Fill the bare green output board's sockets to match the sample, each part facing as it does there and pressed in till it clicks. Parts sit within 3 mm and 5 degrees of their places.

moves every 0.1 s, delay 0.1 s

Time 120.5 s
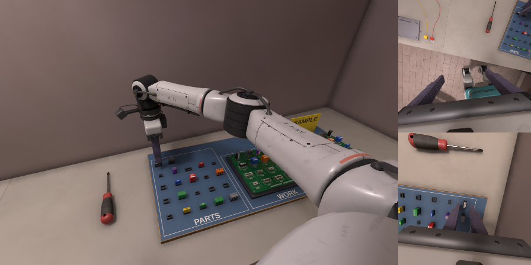C534 R463620382500600501469499595030e524551338 L429537258500600500574500567128e408483187 E458534

R500510500
R500517501
R500517500
R500513500
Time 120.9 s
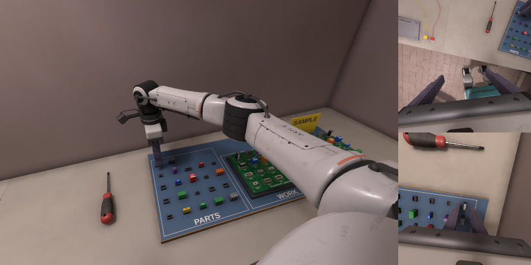C534 R463626382500600500469500595030e524553338 L429537258500600500574500567128e408483187 E458534

hold
R500502500
R500500500500500500470
hold
R500500500
hold
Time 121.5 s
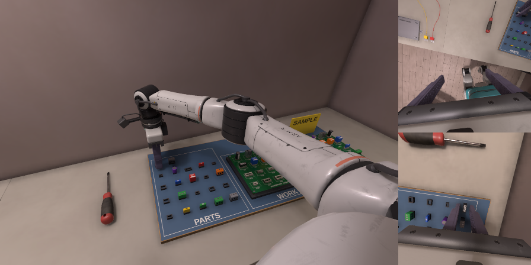C534 R463627382500600500469500595030e524554337 L429537258500600500574500567128e408483187 E458534

hold
hold
hold
R500496500
R500490500
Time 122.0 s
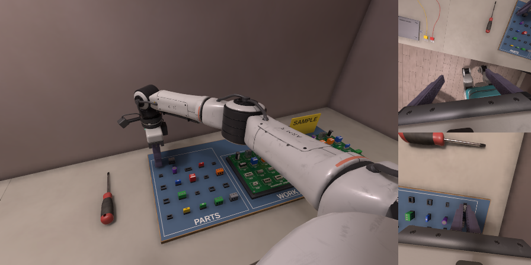C534 R463627382500600500469500595010e524554338 L429537258500600500574500567128e408483187 E458534

R503481499
R509474498
R519475496
R530483494
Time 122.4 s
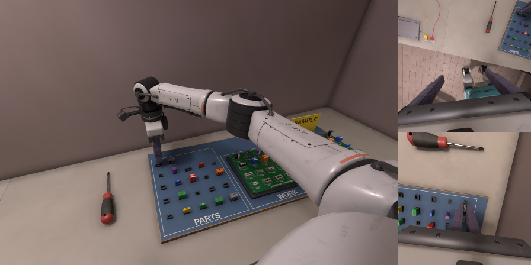C534 R466618381500600501469499595010e531550340 L429537258500600500574500567128e408483187 E458534

R540489492
R547490490
R550490489
R551491489
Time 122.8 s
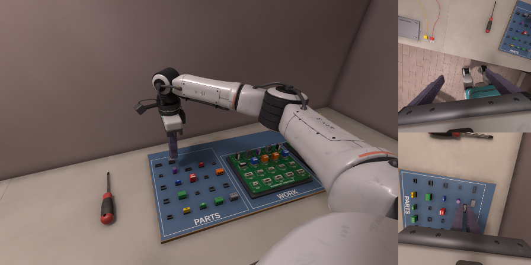C534 R484613377499600501469498595010e554549342 L429537258500600500574500567128e408483187 E458534

R551493488
R551496489
R551498489
R551499489
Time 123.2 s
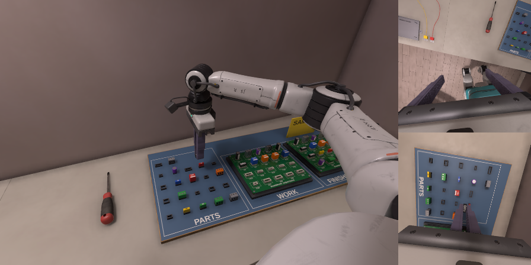C534 R506610373499600501469499595010e576547337 L429537258500600500574500567128e408483187 E458534

R551501489
R550503489
R547505490
R544505491
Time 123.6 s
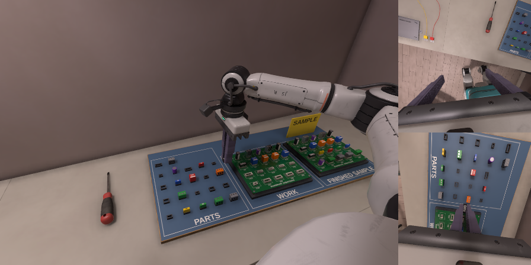C534 R531611367499600501469499595010e595544326 L429537258500600500574500567128e408483187 E458534

R535504493
R524503495
R514502497
hold
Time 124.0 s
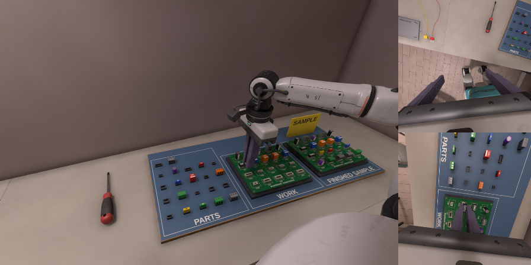C534 R542612365500600501469499595010e603542319 L429537258500600500574500567128e408483187 E458534

R501500500
hold
hold
R500506500
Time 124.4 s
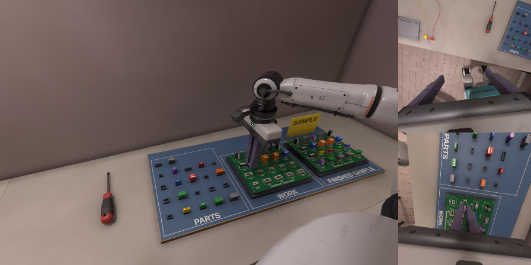C534 R543612364500600500469500595010e603542319 L429537258500600500574500567128e408483187 E458534

R500516500
R500520500
R500516501
R500511500
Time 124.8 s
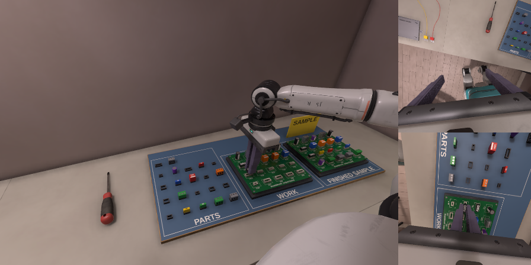C534 R543619365500600500469500595010e603542320 L429537258500600500574500567128e408483187 E458534

R500509500
R501509500
R502514500
R502518500
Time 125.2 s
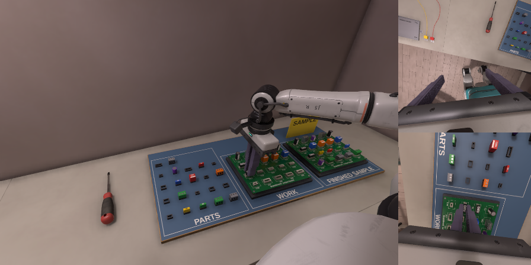C534 R543621365499600501469499595010e603542320 L429537258500600500574500567128e408483188 E458534

R501521500
R499520499
R497520498
hold
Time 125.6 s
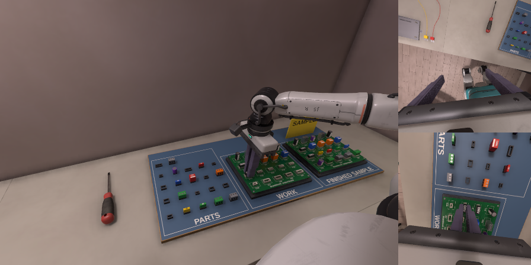C534 R542622366500600502470498595010e602543321 L429537258500600500574500567128e408483188 E458534

R499520499
R500515499
R501506499
R501502499
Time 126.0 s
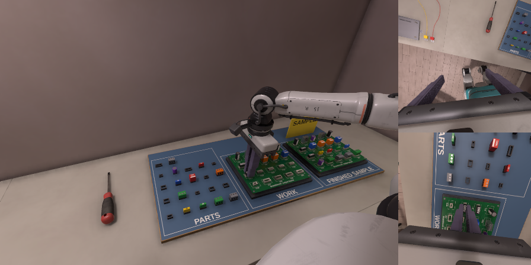C534 R543622365500600501470499595010e603542320 L429537258500600500574500567128e408483187 E458534

R500499500
hold
hold
hold
R500499500500500500520
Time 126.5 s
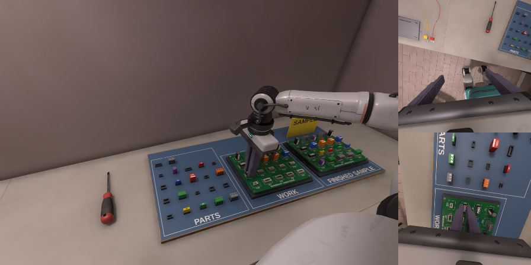C534 R543622365500600501469499595010e602542320 L429536258500600500574500567128e408483187 E458534

hold
hold
hold
hold
hold
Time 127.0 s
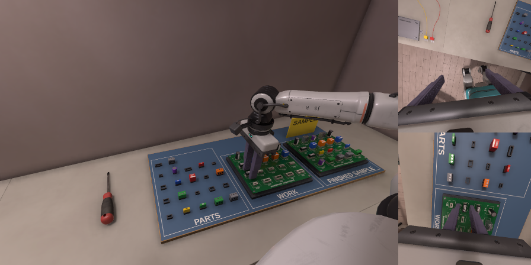C534 R543621365500600501469499595030e602542320 L429536258500600500574500567128e408483187 E458534

R500499500
R500495499
R500490499500498500500
R498484498500493500500
R494481497500486500500
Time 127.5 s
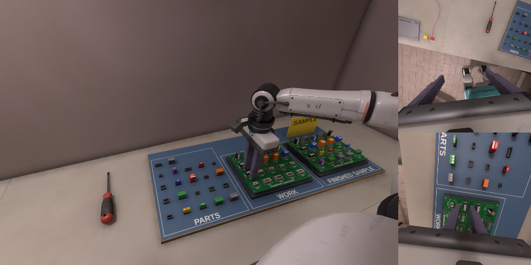C534 R542617364500600501465499594030e603542319 L429536258500600500574500567128e408483187 E458534

R488486493500476500500
R483494490500469500500
R480497488500465500500
R478497487500462500500
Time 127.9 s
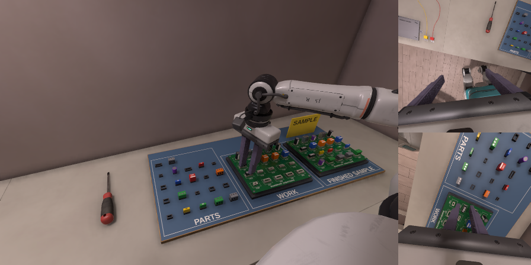C534 R537613361500600501434499575030e601543322 L429536258500600500574500567128e408483187 E458534

R478497486500461500500
R477498485500461500500
R477499486500461500500e488501511
R477499486499461500500e486501512
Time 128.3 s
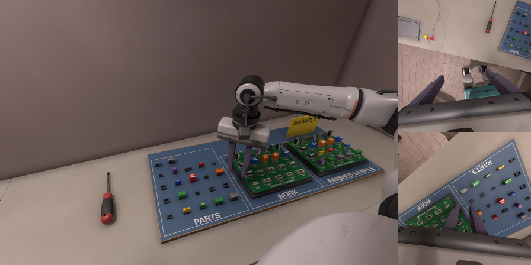C534 R527612355499600501403499524030e596544326 L429537258500600500574500567128e408483187 E458534

R477500486500461500500e485502511
R478501486500462500500e485504510
R478502486500462500500e485503510
R477504486500461500500
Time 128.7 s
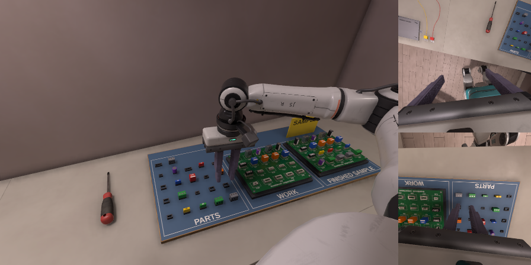C534 R517612349500600500406500466030e589545331 L429536258500600500574500567128e408483187 E458534

R477505486500461500500
R477505486499461500500
R477506486499461501500
R478507486500461501500
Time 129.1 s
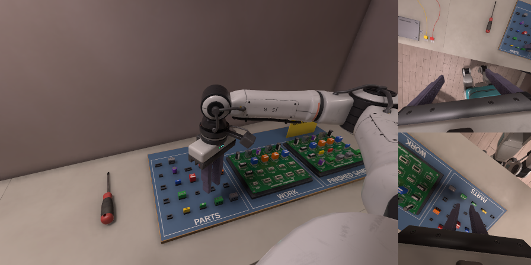C534 R507614342500600500442500419030e580548335 L429536258500600500574500567128e408483187 E458534

R478508486500461500500
R478508486500462500500e478503508
R479508487500464500500e480502507
R482507489500468501500e482503505
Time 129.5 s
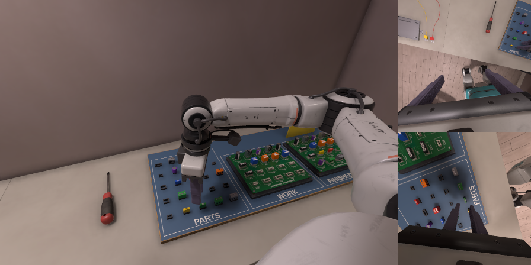C534 R497618336500600500497500400030e571550339 L429537258500600500574500567128e408483187 E458534

R487506492500476500500
R491504495500483500500
hold
R499500499500498500500
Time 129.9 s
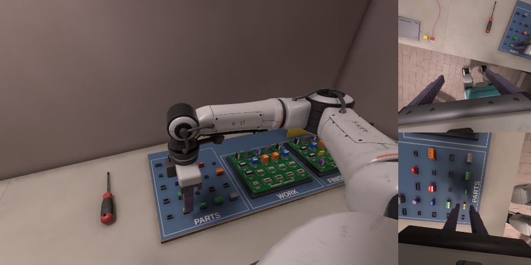C534 R491620333500600500530500405030e566551340 L429536258500600500574500567128e408483187 E458534

hold
R500500500
R500502501
R500510501
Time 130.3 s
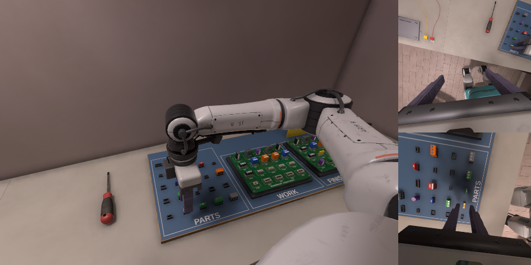C534 R491620333500600500531500405030e566551340 L429536258500600500574500567128e408483187 E458534

R500518500
R500517500
R500512500
R500506500500500501500
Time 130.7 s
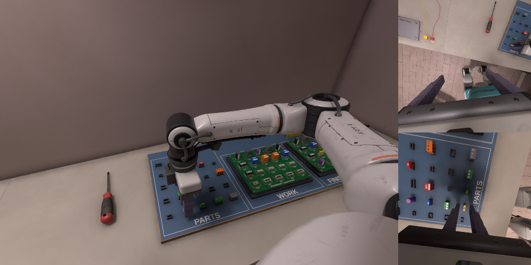C534 R491626333501600500531499405030e566553339 L429536258500600500574500567128e408483187 E458534

hold
hold
R500500500500500500470
hold
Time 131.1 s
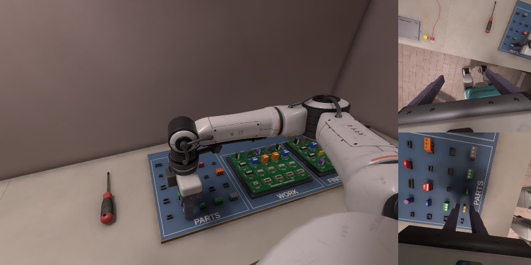C534 R491627333500600500531500405030e566553339 L429536258500600500574500567128e408483187 E458534

hold
hold
hold
hold
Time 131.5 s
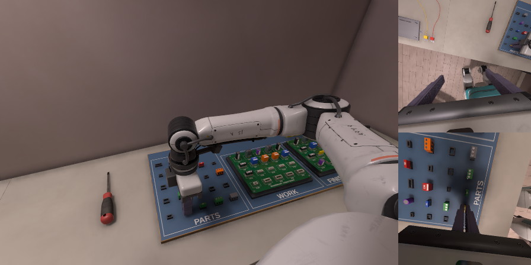C534 R491627333500600500531500405005e566553339 L429536258500600500574500567128e408483187 E458534

R500499500
R500493500
R501486501
R505477503
R511472506
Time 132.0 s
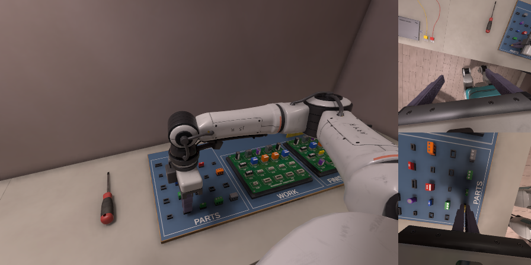C534 R492621334500600500531500405005e568551339 L429536258500600500574500567128e408483187 E458534

R522478512
R532486518
R539488522
R543488525
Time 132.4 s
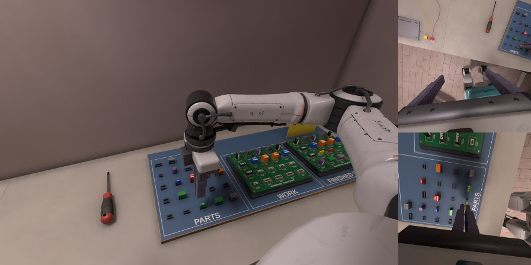C534 R505613341499600500531500405005e581547335 L429536258500600500574500567128e408483187 E458534

R545490526
R546493526
R546496525
R545499525
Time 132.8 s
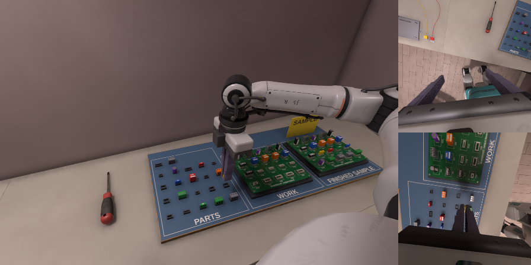C534 R526610352499600499531500405005e596543325 L429536258500600500574500567128e408483187 E458534

R545501525
R544503525
R541504524
R536505521
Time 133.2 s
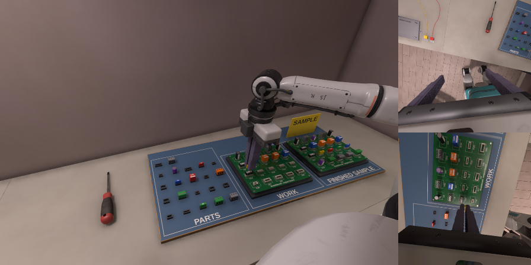C534 R545611363499600499531499405005e605541318 L429536258500600500574500567128e408483187 E458534

R526504515
R517503510
R509502505
hold
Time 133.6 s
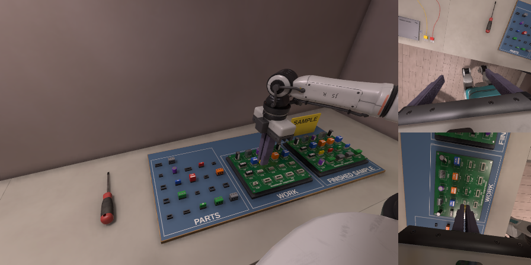C534 R553612368500600500531500405005e607540315 L429536258500600500574500567128e408483187 E458534

hold
R499501500
R499510500
R499518500
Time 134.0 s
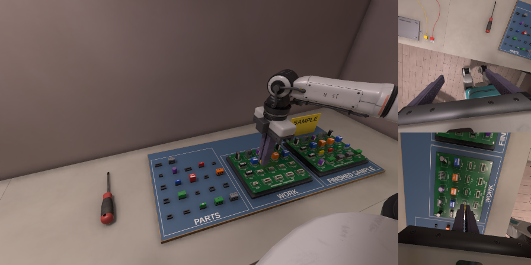C534 R553614368500600500531500405005e607540316 L429536258500600500574500567128e408483187 E458534

R499518500
R500513500
R500510500
R500509500
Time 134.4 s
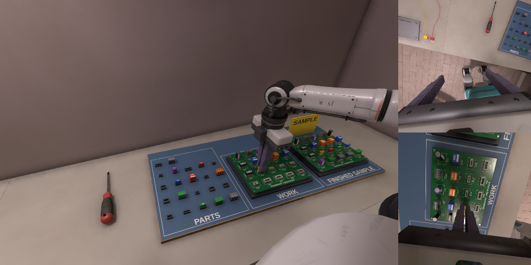C534 R553620368500600500531500405005e606541316 L429536258500600500574500567128e408483187 E458534

R501512500
R501517500
R501521499
R499524499
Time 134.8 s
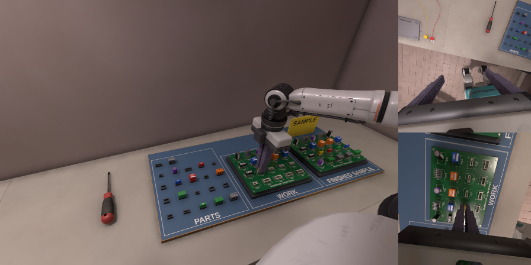C534 R553621369499600501530501405005e606541317 L429537258500600500574500567128e408483188 E458534

R497524498
R496522498
R497522498
R499520499
R500503503499500500500 L500501504
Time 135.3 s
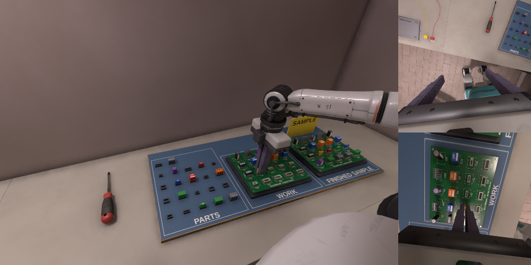C534 R553622369500600501530501405005e606541318 L429537258500600500574500567128e408483188 E458534

hold
R499503503501500500500
hold
L500500502
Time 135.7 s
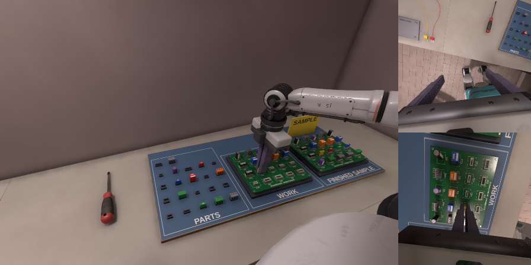C534 R553621368500600500530500405005e606541317 L429536258500600500574500567128e408483187 E458534

R500502502
hold
R500501501
R500500500
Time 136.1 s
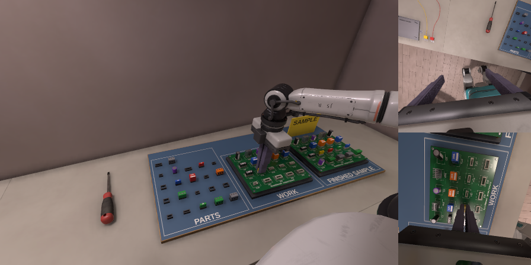C534 R553621368500600500530500405005e606541316 L429537258500600500574500567128e408483187 E458534

hold
R500499500
hold
hold
R500499500500500500525
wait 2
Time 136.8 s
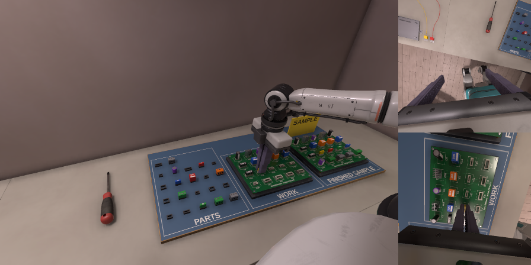C534 R553621368500600501530501405009e606540316 L429537258500600500574500567128e408483187 E458534

hold
R500500500
hold
R500497500
R500492500
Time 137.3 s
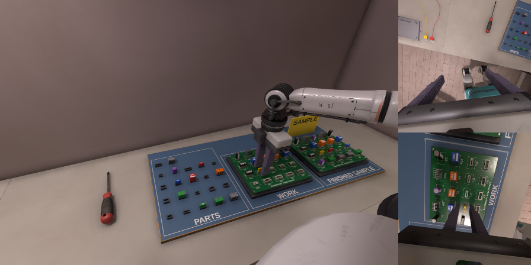C534 R553621368500600501530501405030e606540316 L429537258500600500574500567128e408483187 E458534

R498486500
R493482501
R485484504
R475489506
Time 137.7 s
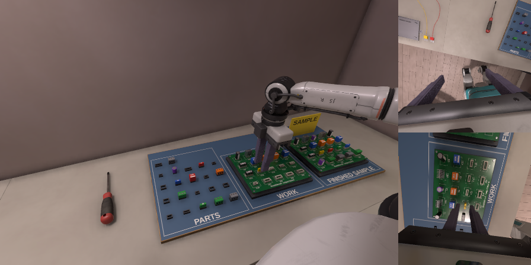C534 R551615368500600501530501405030e605541317 L429537258500600500574500567128e408483187 E458534

R467494508
R460496510
R457498510
R455501510
